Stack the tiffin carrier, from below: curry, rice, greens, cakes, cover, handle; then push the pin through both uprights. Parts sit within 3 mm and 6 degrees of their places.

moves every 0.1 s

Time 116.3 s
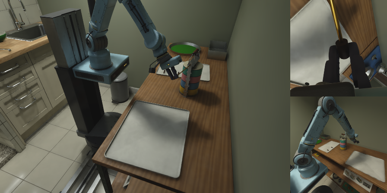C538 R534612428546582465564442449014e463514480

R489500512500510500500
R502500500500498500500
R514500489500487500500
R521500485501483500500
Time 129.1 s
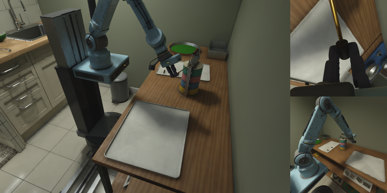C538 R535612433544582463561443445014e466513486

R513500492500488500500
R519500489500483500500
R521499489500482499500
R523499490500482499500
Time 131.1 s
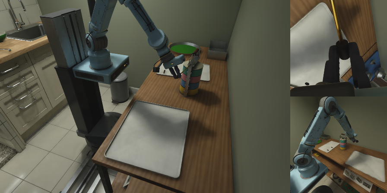C538 R540612429549582471569443455014e461517473

R512498495500490499500
hold
R501499502
hold
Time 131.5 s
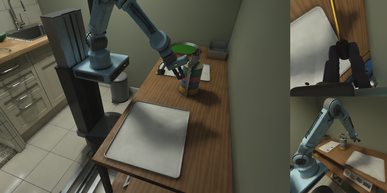C538 R543612428551582475573443462014e459520467

R503500501501498499500
R511500497501491499500
R520500494501484499500
R524500493501482499500
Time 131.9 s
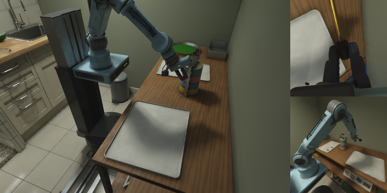C538 R546612426553582480576443469014e456526457

R519499496500486499500
R502499502500499499500
R486500508500512500500
R478500512500518500500
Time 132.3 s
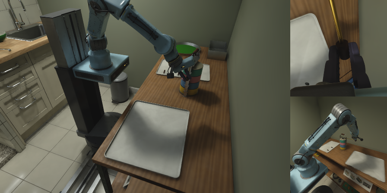C538 R549612425555582484577442474014e455527455

R478500514500518501500
R479500515500518501500
R481500516500518500500
R483499517500517500500
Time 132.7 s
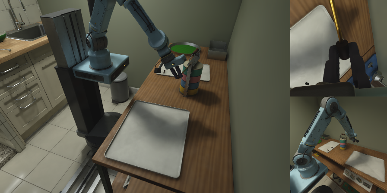C538 R539612431549582469567442453014e462516476

R485499516500515501500e516487543
R495499508500506501500e504495515
R506500498500494500500e491504482
R514500491500486499500
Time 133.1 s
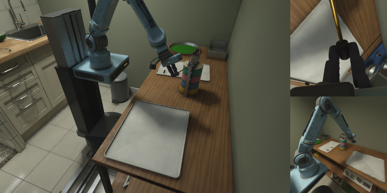C538 R537612433545582465563443447014e465514482

R517500490500484499500
R519499490500483500500
R522499490500482499500
R523499491500481499500
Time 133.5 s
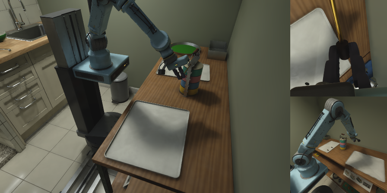C538 R545612428552582477574443465014e456523461

R524498493500481499500
R521498495500484499500
R504499501501497499500
R486500507501511499500
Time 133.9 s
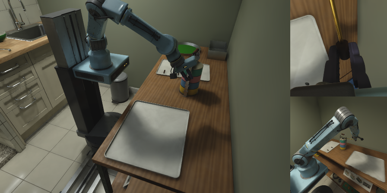C538 R551612425556582488579443479014e453533449

R479499511500517500500
R479500513500518501500
R479501515500518501500
R480500516500518501500
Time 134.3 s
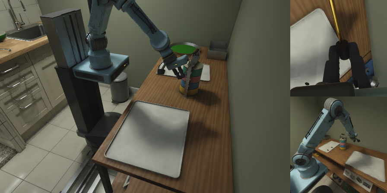C538 R542612429551582473570443458014e458519468

R483500516500516501500e520481548
R485500516500515500500e518486544
R493500509500507500500e508494520
R505500499500496500500e493503487
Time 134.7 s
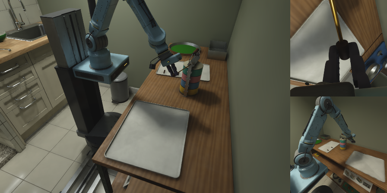C538 R536612434544582463560443444014e465513484

R512500492500488500500e483510464
R516500491500485500500
R519499490500483500500
R521499490500481499500
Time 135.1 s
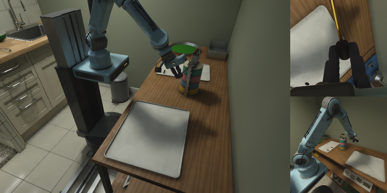C538 R542612430549582472571443458014e457520466

R523499491500481499500
R523499493500481499500
R523499494500481499500
R510499499501493499500
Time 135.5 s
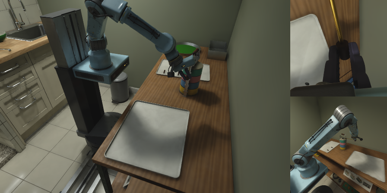C538 R552612426555582487580443480014e452534447

R491500506501508499500
R481500510500516499500
R479500512500518500500
R480501514501518501500
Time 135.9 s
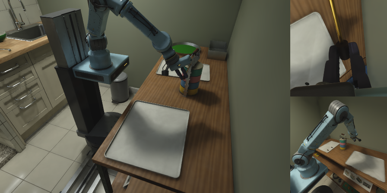C538 R545612428553582477574442465014e455524459

R480501516501518501500
R481500517500518501500e521477552
R483499517500517501500e520482549
R494500508500507500500e508494520
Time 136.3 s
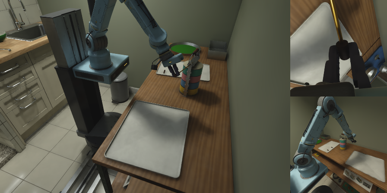C538 R537612434544582464562443446014e463514481

R509500496500492500500e492507480
R517501488500483500500e482516455
R520500487500482499500e479522449
R520499489500482499500
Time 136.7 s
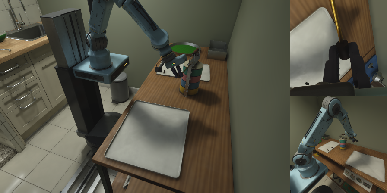C538 R543612431550582473571443458014e457520466

R522499490500481499500
R523498492499481499500
R522498494499482499500
R509499499500493499500
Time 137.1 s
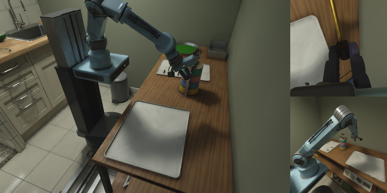C538 R552612426556582487580443480014e452534447

R491500505501508499500
R481499509500516500500
R479500511500518501500
R480501513500518501500
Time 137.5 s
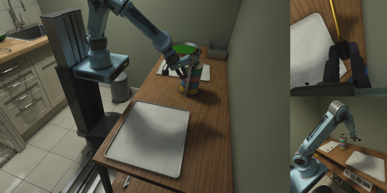C538 R546612429553582477574443464014e455524459

R480500515500518501500
R482500516500517501500e519478549
R483500517500517500500e517483545
R493499509500507500500
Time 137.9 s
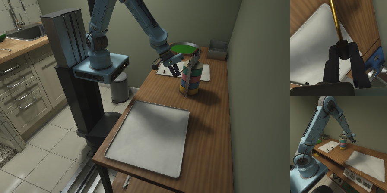C538 R538612435545582464561443446014e463514480

R508499496500492500500
R517501488500483500500
R520500488500481499500
R514498492500487499500
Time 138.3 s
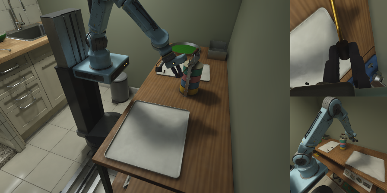C538 R543612431550582472571443458014e457520465

hold
hold
hold
R512501497501490500500
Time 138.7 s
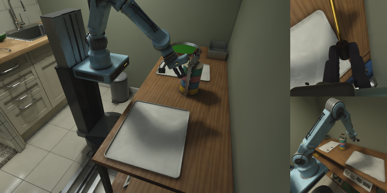C538 R544612430551582474572443461014e455522462

R524501493500480500500
R514501495501488499500e491525470
R494500504500506499500e499492508
R481499510499517500500
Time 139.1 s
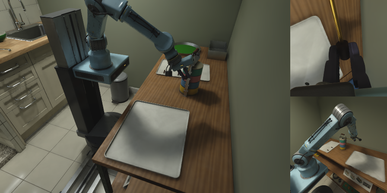C538 R548612429554582481576443470014e452529452

R479500514501519500500
R479501516501520501500
R483500514500516501500
R499500503500501500500e500499501
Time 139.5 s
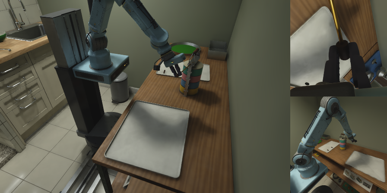C538 R540612434547582467565443450014e459516472

R515501492500486500500e484520459
R523501486500479500500e478535441
R526499488500477499500e480544441
R522498491500481498500e486541455
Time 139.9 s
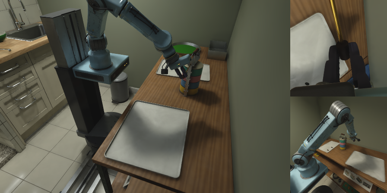C538 R548612429553582480576443469014e451529451

R504499500501497499500e495510489
R485500508501513500500e504477522
R478499513500520500500e510464539
R479500515501520500500
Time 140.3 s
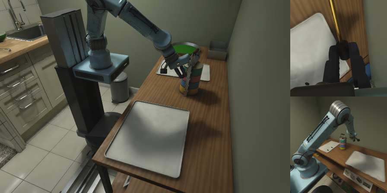C538 R546612430552582477574443464014e452525456

R480501516501519500500
R492500509500508500500
R508500497500492500500e494512482
R519501488501481500500e485530456
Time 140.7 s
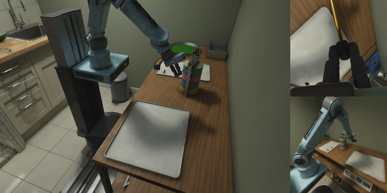C538 R542612433549582469568443454014e453521462

R524501487500479499500e484540450
R525499488500478499500e488546451
R514499494500488499500e494528473
R494500503500506499500e499493506
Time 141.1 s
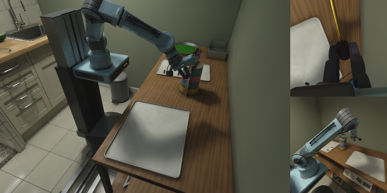C538 R550612429555582485578443474014e448537444

R480499510500518500500e504469529
R478499514500520501500e507466535
R478501516501521501500e507472532
R485501512501514500500e503486517
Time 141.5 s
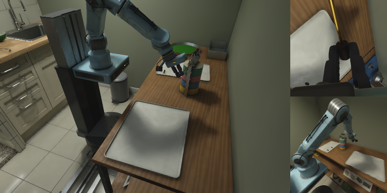C538 R541612434548582469566443452014e450523457

R503500499500497500500e498505494
R517501489500483500500e494522473
R523500487500478499500e491535461
R524500489500479499500e492542460
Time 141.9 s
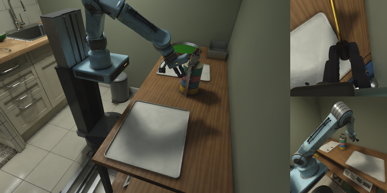C538 R546612431552582477574443464014e448531448

R518499493500484499500e494537469
R500499501500500499500e495509492
R484499508500515500500e498480514
R477500514500521501500e502469525
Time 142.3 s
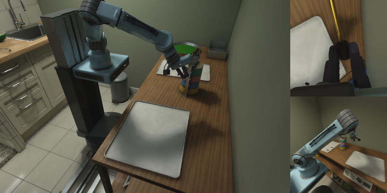C538 R547612431553582478574442466014e446536444

R477501517501523500500e501474523
R484501513500516500500e500488512
R504499499500497500500e498507493
R519500489500481500500e497522479
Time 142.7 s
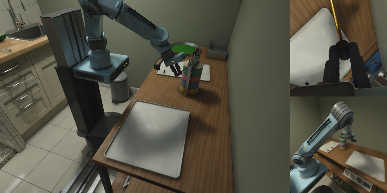C538 R541612435548582467565442451014e446531448

R524500487500477499500
R524500490500478499500
R513500495500489499500
R494500504500506499500
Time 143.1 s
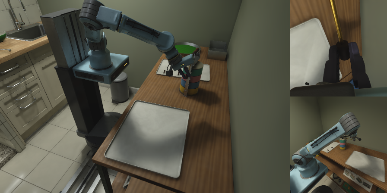C538 R550612429555582485578443473014e446541439

R480499511500519500500e500471522
R476499516500523501500e499474521
R477500517501522501500e499482515
R493500507500508500500e500495504
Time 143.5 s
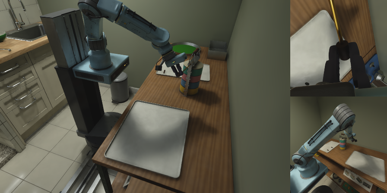C538 R541612435548582468565442451014e445531448

R513500493500488500500e499513488
R523501487501478500500
R525500488500477499500
R520499492499482499500
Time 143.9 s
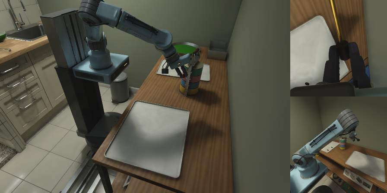C538 R548612431554582481576443469014e445539441

R503500500500498499500
R485500509500514500500e498481513
R476499515500522501500e497477517
R476500518500524501500e499478518
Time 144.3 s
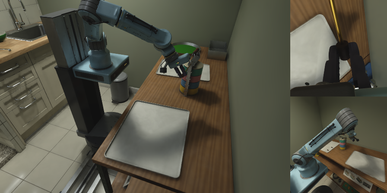C538 R545612433551582474571443459014e445536444

Re501488510
R507500497500493500500
R521501488501479499500
R525500488500477499500
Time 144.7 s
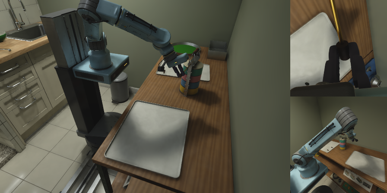C538 R545612432552582476572443461014e445537442

R523499491499480499500
R507499499500494499500
R488500507500512500500e498484511
R477499514500522501500e497477515
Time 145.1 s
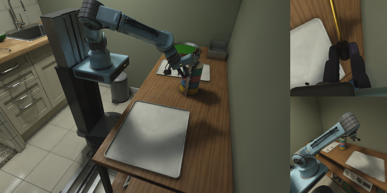C538 R548612431554582479575442467014e445540441

R475500518500525501500e498478516
R485500513500516500500e501486512
R505500499500495500500e500504497
R520500489500480500500e499520484
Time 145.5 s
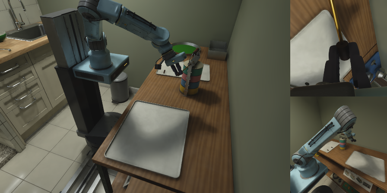C538 R543612435549582470568443454014e445535444

R524500488500477499500
R523499491500479498500
R508500498500493499500
R488500507500511500500
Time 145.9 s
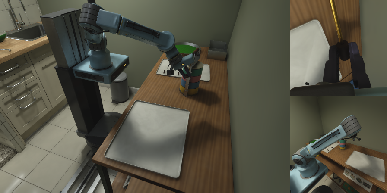C538 R551612431555582484577443473014e445544438

R477499514500522501500e496477515
R475500518500525501500e498480514
R485501513500516500500
R505500499499495500500
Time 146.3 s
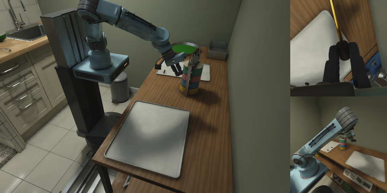C538 R542612436548582467565442451014e444535443

R520500488500479500500
R526500487500475499500
R522499491500480499500
R504500500500497499500
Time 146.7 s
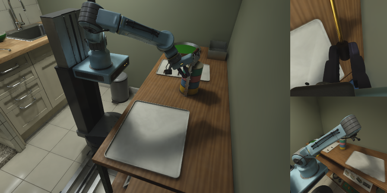C538 R551612431555582484578443473014e445545437

R486500509500514500500
R477499515499523501500
R476500518500524501500
R487500511
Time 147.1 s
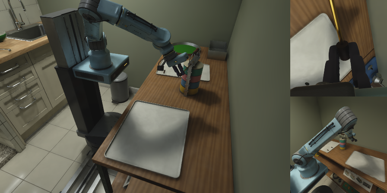C538 R543612436549582469566442452014e445534445

R507500497500492500500
R516500490500483500500e500512491
R510500494500490499500e501505496
Re501500500
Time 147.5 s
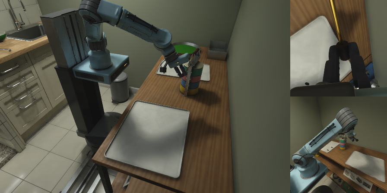C538 R546612433552582476572443461014e446536443

hold
hold
R510499497499491500500
R520499493499481500500
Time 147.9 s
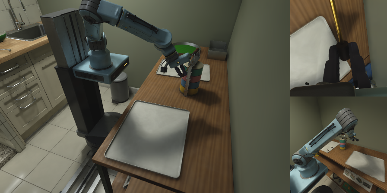C538 R548612433553582478574442466014e446537442

R513501496501488499500
R494501505501506499500
R480499512500519501500e498477516
R476499517500524501500e498478516
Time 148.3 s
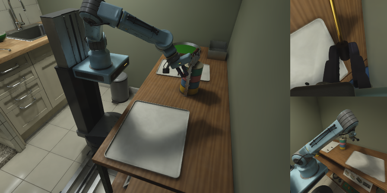C538 R547612433553582477573442463014e446537443

R478501517500522501500e501482515
R496500505499504500500
R515500492500485500500
R524501487500476500500
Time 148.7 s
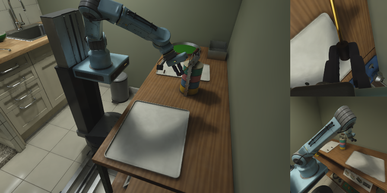C538 R545612435550582473570443458014e446536444

R524500490499477499500
R515499495499486499500
R496500503500504500500
R482500511500518500500e497480513
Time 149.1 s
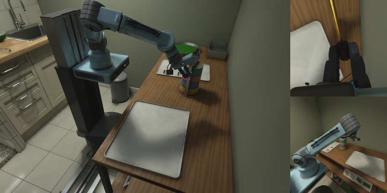C538 R550612432555582482576443470014e446541440

R476499516500524501500e497481513
R478500517500523501500e500482514
R494500506500506500500
R514500492500485500500
